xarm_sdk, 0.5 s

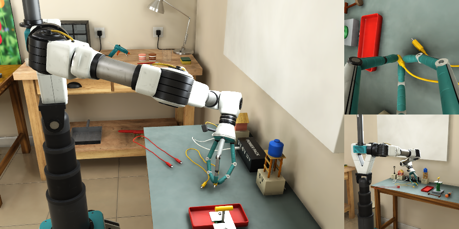R 527 -371 34, -38 -51 -77, 46 62 -64, 9, tips 0 -14 198, 8 4 198, -8 4 199. Camera 106 -1204 703, 27 87 -41, 96 -29 1
arm.set_servo_cartesian([526.9, -370.8, 33.7, -140.4, 0.4, 143.4])
arm.set_gripper_position(44)
arm.move_thumb(0.0, -14.4, 198.5)
arm.move_index(8.2, 4.4, 198.3)
arm.move_middle(-8.1, 4.1, 198.7)

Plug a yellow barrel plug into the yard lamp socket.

arm.set_servo_cartesian([547.7, -304.0, 61.4, -134.2, 0.0, 166.8])
arm.set_gripper_position(0)
arm.move_thumb(0.0, -11.4, 197.6)
arm.move_index(2.7, 2.3, 196.9)
arm.move_middle(-2.6, 2.2, 196.7)
